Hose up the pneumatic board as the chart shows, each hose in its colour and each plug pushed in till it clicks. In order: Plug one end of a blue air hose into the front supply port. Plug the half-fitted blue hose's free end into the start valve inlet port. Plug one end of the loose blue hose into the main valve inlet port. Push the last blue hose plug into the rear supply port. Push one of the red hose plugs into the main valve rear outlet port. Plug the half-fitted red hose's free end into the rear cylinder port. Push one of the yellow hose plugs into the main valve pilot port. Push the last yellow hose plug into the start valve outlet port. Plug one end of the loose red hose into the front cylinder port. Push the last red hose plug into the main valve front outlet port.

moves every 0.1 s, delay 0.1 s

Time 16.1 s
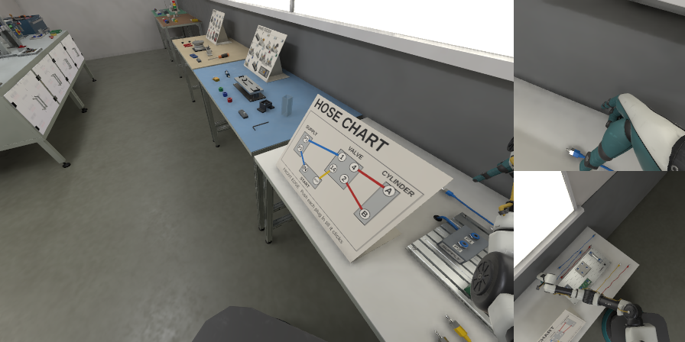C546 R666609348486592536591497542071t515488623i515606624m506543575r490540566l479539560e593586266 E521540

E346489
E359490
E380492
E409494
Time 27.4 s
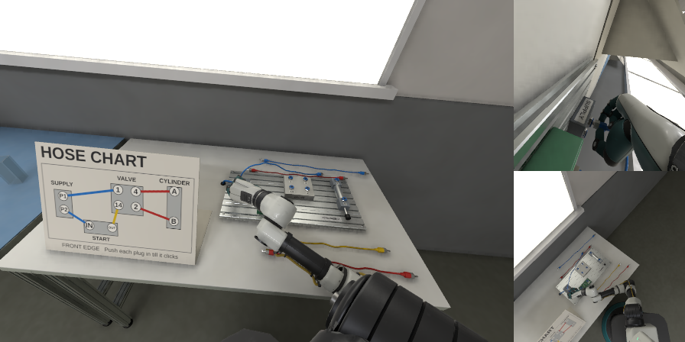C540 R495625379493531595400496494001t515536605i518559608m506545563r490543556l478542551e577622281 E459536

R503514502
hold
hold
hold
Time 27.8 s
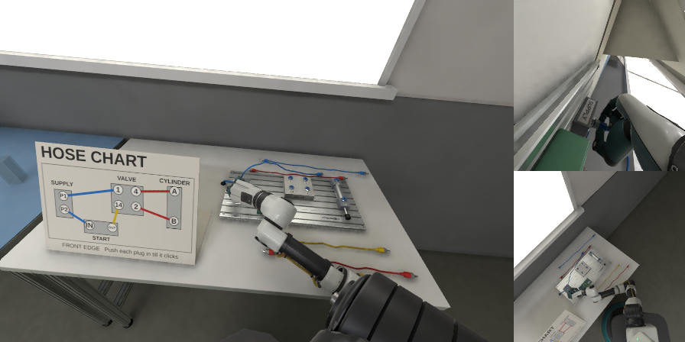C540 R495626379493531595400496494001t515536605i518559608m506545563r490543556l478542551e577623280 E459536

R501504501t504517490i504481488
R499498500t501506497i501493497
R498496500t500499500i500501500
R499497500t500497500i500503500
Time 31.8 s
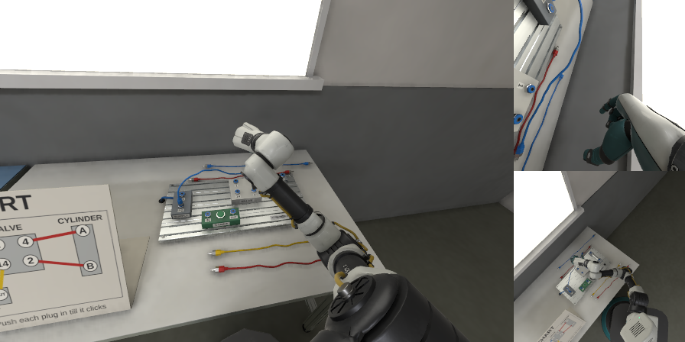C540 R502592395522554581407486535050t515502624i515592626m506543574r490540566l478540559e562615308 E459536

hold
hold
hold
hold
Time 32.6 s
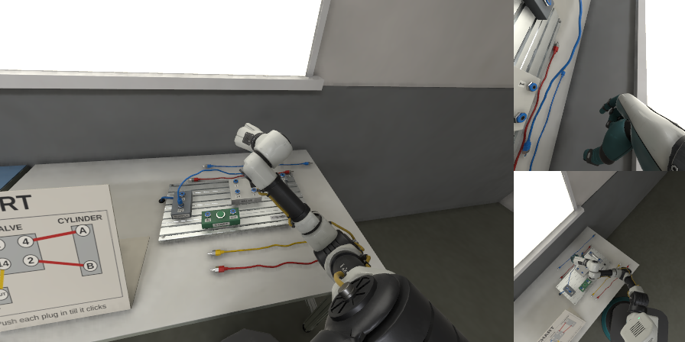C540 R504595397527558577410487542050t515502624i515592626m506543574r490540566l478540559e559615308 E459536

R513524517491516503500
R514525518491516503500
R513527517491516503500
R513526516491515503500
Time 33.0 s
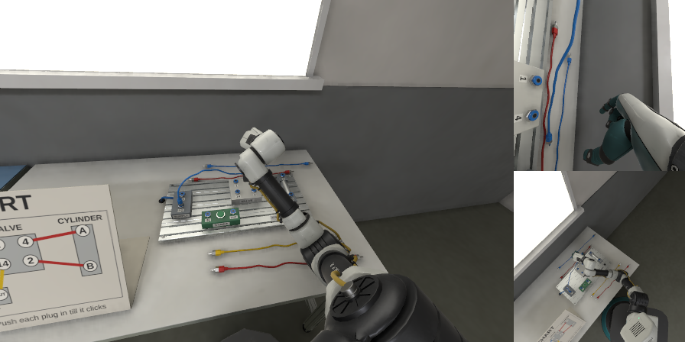C540 R510605404539569561422490562050t515502624i515592626m506543574r490540566l478540559e551617309 E459536

R512525515491514502500
R512524514492513502500
R511524513493511502500
R510524511495510502500
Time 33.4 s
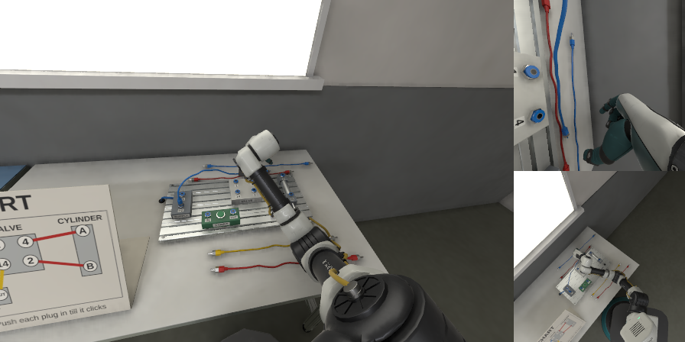C540 R515617409546577543436496576050t515502624i515592626m506543574r490540566l478540559e545617311 E459536

R508522509496508501500
R506520506497506501500
R503516503498504501500
R501513500499503501500
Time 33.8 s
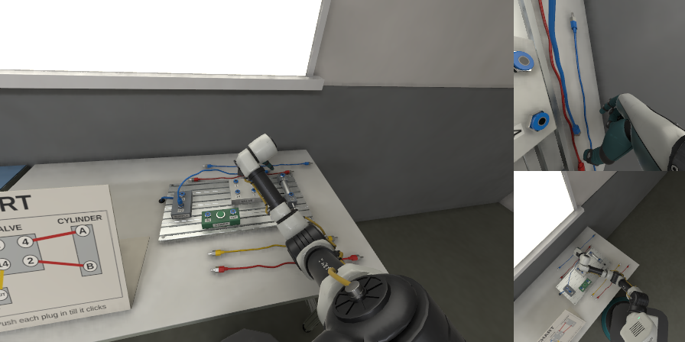C540 R518626413549581534444499583050t515502624i515592626m506543574r490540566l478540559e541616312 E459536

R499507499
hold
R500498498
hold
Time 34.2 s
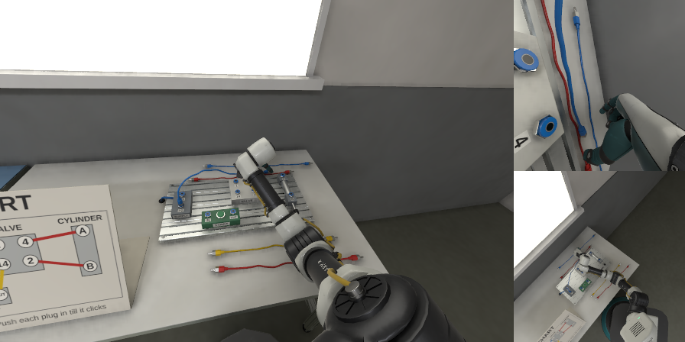C540 R518630413549581532446499584050t515502624i515592626m506543574r490540566l478540559e541617311 E459536

hold
R500498499
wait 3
R501497499
hold
hold
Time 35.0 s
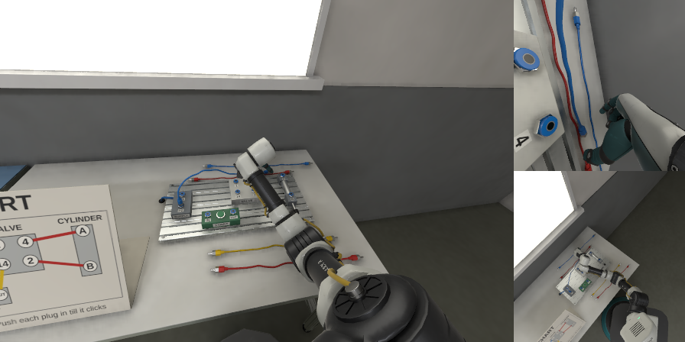C540 R518630413549581532446499584050t515502624i515592626m506543574r490540566l478540559e541617311 E459536

hold
R497504503
R494510508499499499500
R493513509
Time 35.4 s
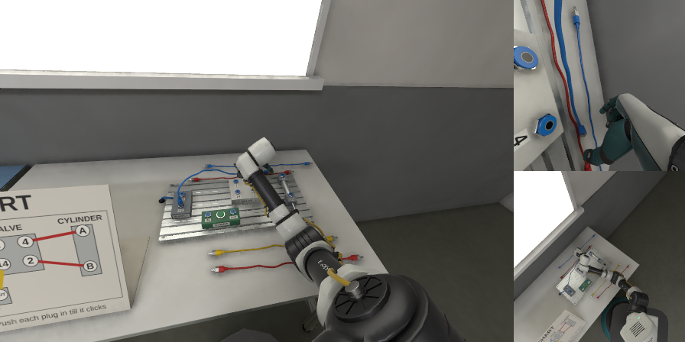C540 R518630414549581532446499584050t515502624i515592626m506543574r490540566l478540559e540617311 E459536

R495512507
R497511503
R499508501
R497504503
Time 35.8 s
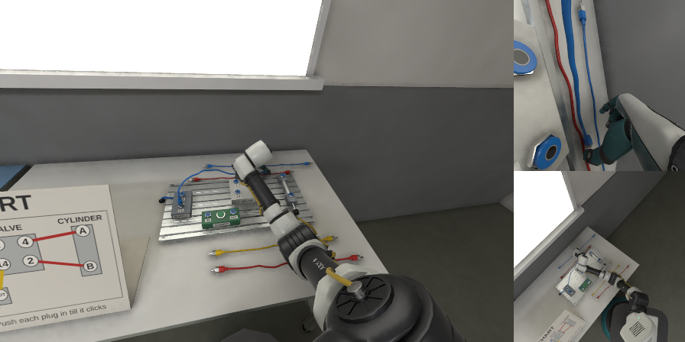C540 R516635417549581531445501584050t515502624i515592626m506543574r490540566l478540559e536617312 E459536

R495500506
R493498508
R493498509
R493498509
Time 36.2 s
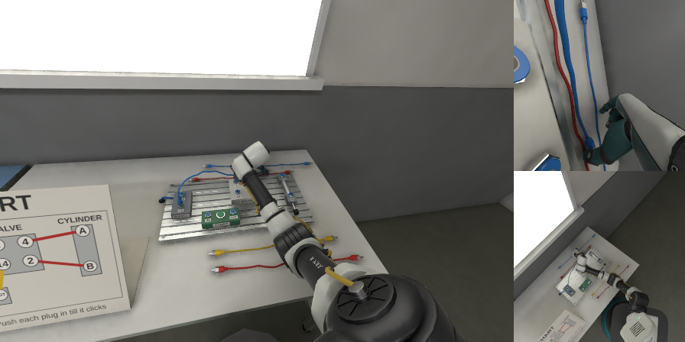C540 R515638419549581532445501583050t515502624i515592626m506543574r490540566l478540559e533616313 E459536

R493498509
R493498509
R493497508t501503499i501497498
R496492505t501509494i500489486
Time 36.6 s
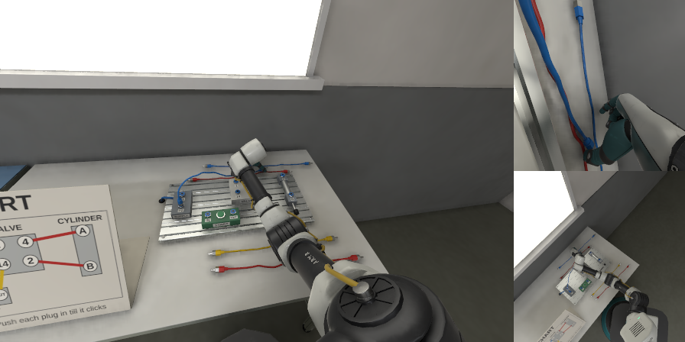C540 R512638424549581531445501583051t514501624i515592626m506543574r490540566l478540559e528613316 E459536

R499487501501499500500t501513485i501488482
R504485497501497500500t500510484i501490485
R508487493501494500500t501509488i502491494
R511492492500491500500t501507496i500501500
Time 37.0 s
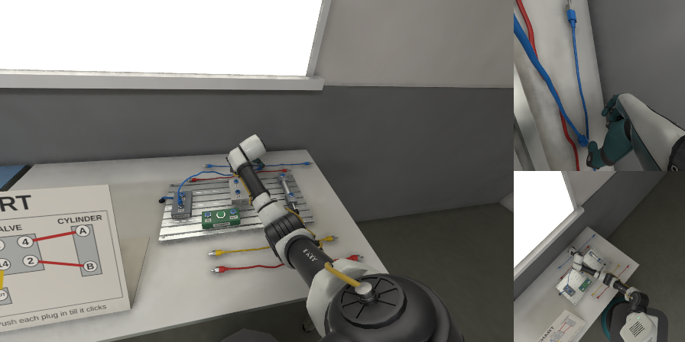C540 R511634425549581533444500583031t516515612i516578609m506543574r490540566l478540559e528611317 E459536

R512496491500489500500t500506498i500495499m500500499r500500499
R512497491500489500500t500504499i500496500m499500500r499500500
R511498491501490500500r500500501
R507498494500493500500m500500501r500500501
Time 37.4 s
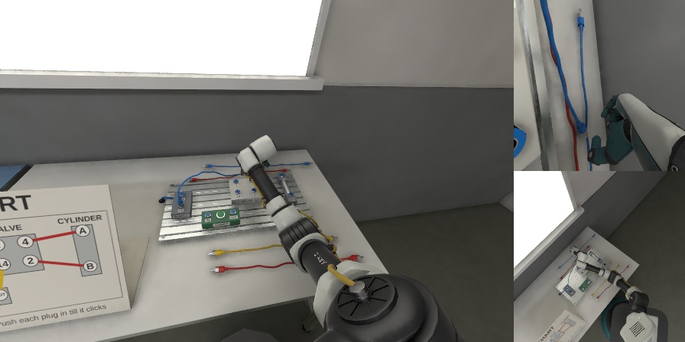C540 R515633423545581539434500575022t516521607i516574608m506543574r490540566l478540559e538614315 E459536

Rt500501500i500499500
hold
Rt501507498i502491497m500500498r500500498l501500499
Rt501501500i500499500m500501500r500500499l501499501
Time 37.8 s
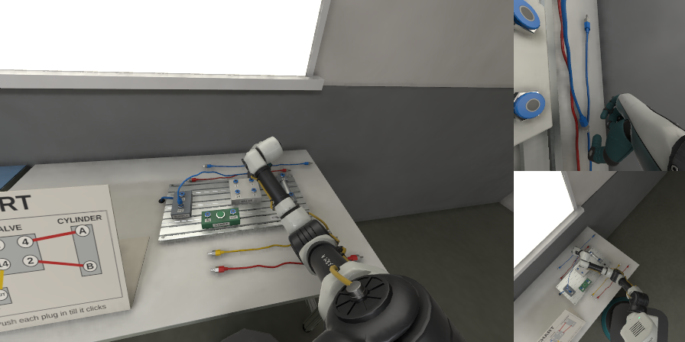C540 R517633421541581542428500570018t516524606i517570608m506543574r490540566l478540559e543614314 E459536

R500497498i500502500m500500501
Rt500497501m500500501r500500501l500500501
hold
R500499498501502500500
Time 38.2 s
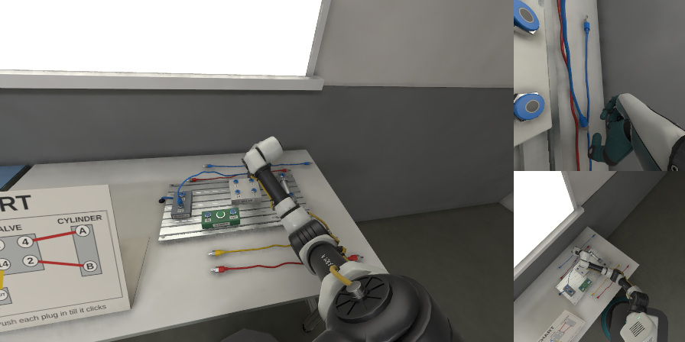C540 R517633421541581542428500570016t517525606i517569607m506544575r490540566l479539560e543614314 E459536

R499501498502505499500
R498502497502507498500
R498502497502508498500
R498501497502508498500
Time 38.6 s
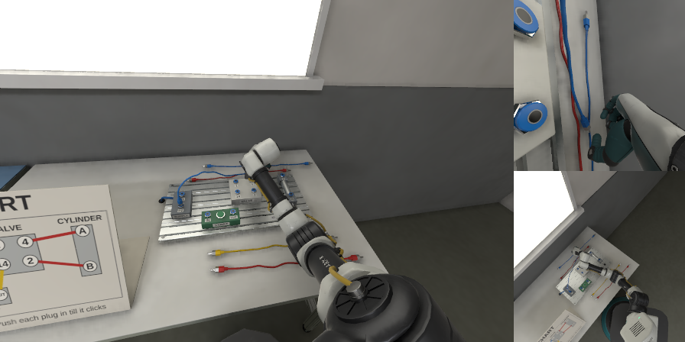C540 R517634421545580541432500574017t517524606i517570607m506544574r490540566l479539560e541615313 E459536

R498502497502507498500
R499503497502506498500t500504500i500495500
R499507497502505498500
R499509498t500502500i500499500
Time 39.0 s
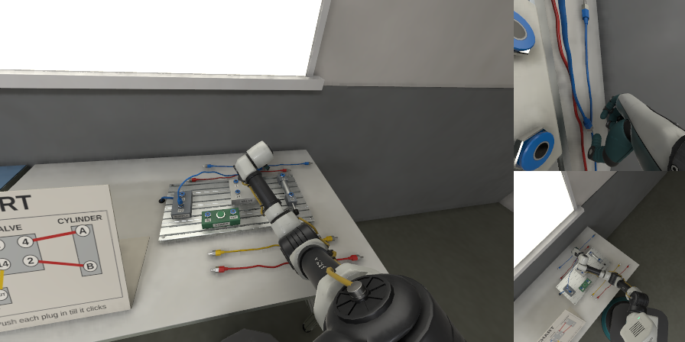C540 R517635420550577538440500580016t517525606i517569607m506544574r490540566l479539560e536616312 E459536

R499510498t501508497i501493497m500500498r500500498l500500498
R501509499t500500499i500497499m500500499r500500499l500500499
R501507499t501507497i502490496m500500498r500501498l500500498
R500504499t500499501i500499501m500500501r500500501l500500501
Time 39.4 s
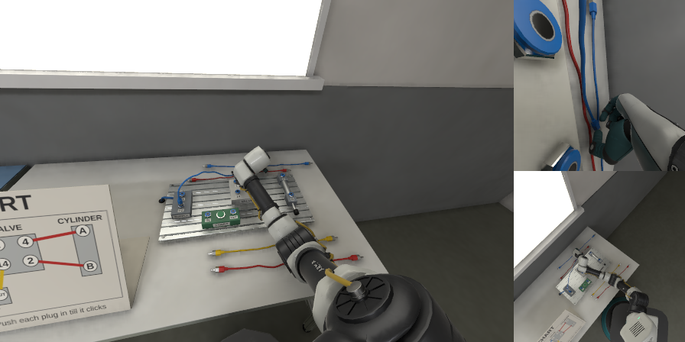C540 R517640420552576538442499581007t518531605i518563606m506543573r490540565l479539558e535618311 E459536

Rt500498502i499504502
hold
Rt500496502
Rt500502502i500496501
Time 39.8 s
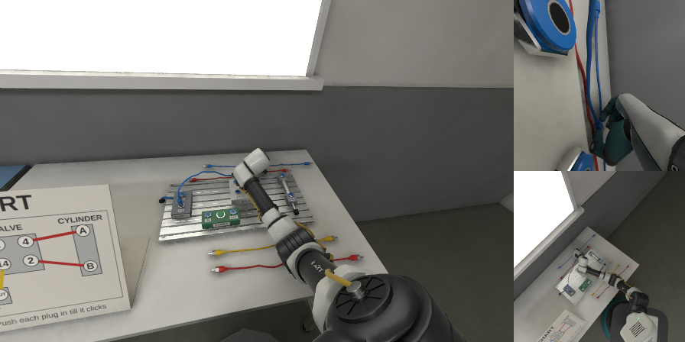C540 R516641420552576538442499581006t517532605i518563607m506543574r490540566l478539559e535618311 E459536

hold
Ri501495500
R501500499t501503500i501494499
Rt500498500i500498499
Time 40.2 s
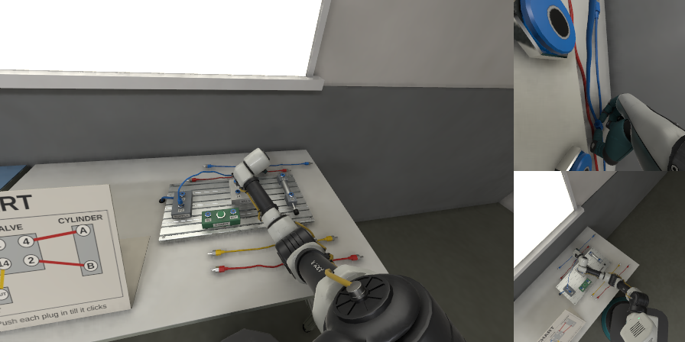C540 R516641420552576538442499581005t517533606i518562608m506543574r490540566l478539559e535618311 E459536

Rt501507496i501491495m500500499r500500499l501500499
Rt502516492i503484490m500500497r500500497l501500497
Rt504522488i505479486
R500492498499500501500m500500497r500500497
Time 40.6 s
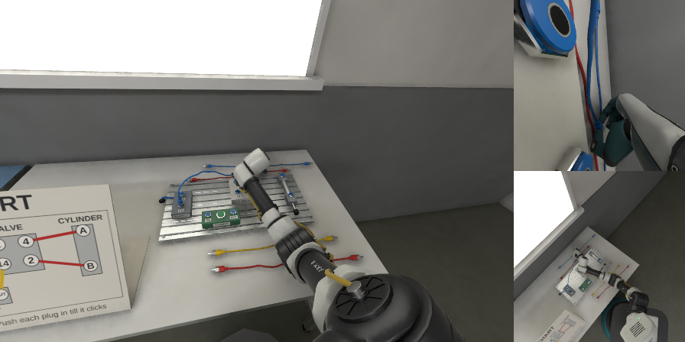C540 R516641420552576538442499581003t517533606i518560608m506543573r490540565l479539558e535618311 E459536

R499479496496499502500t503522487i504478485m500500497r500500497l500500498
R495469489492497505500t503523486m500500497l501500498
R488469478489495508500m500500497r500500497l501501498
R483475469486494509500m500500497r500500497l500501498
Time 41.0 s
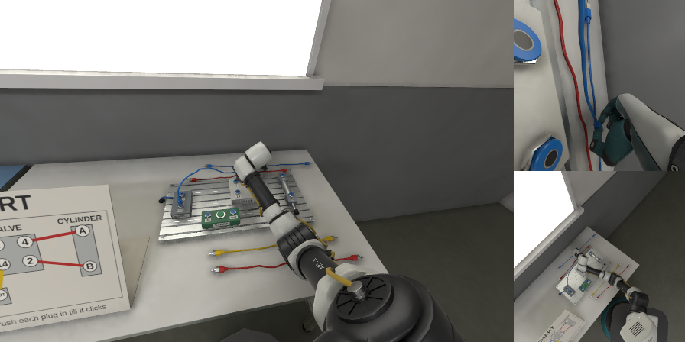C541 R516635418549580534441502580003t518533607i518559608m506543569r490540561l479539555e536616312 E459536

R482480467484494510500
R482483468483494511500t502523485m500500497r500501498l500500498
R482485469483494511500
R482487470484493511500m500501498r500501498l500501498
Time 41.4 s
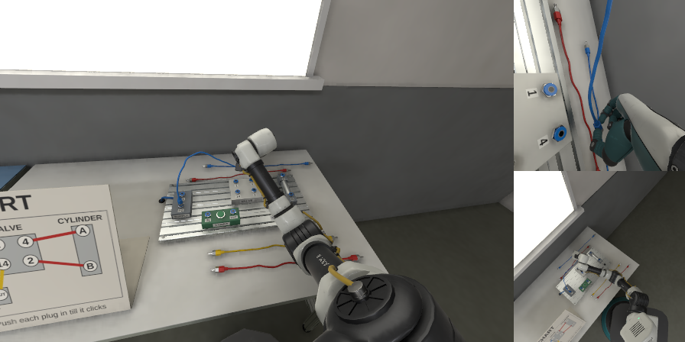C540 R508628406535591521433509574003t518533607i518559609m506543565r490540558l479540553e540614315 E459536

R483488470483493511500
R483489470483494511500
R483489470483494511500m500501499r499502499
R483490471483494511500
